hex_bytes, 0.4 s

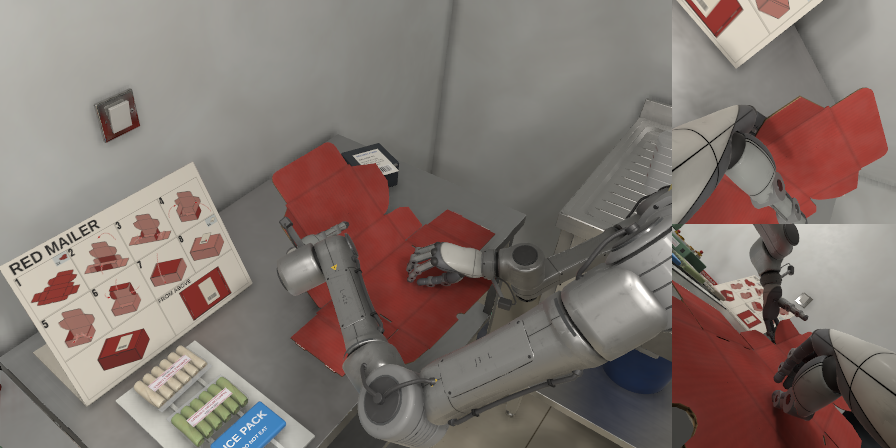R 190 977 982, -61 75 26, -76 -64 8, 10, tips 17 40 133, 25 66 136, 7 66 136, -11 67 131. L -20 879 1014, 54 11 83, 59 -76 -28, 104, tips 9 10 133, 24 -113 135, 7 -113 135, -11 -113 132. Base. Camera 1001, 0 64 77, 100 -1 0

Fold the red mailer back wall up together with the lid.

8008008008008008009DD7FC7C87FD80080080080080080080080080072D99A7DE892732B810008008008008008008008008008008008047F9800800800
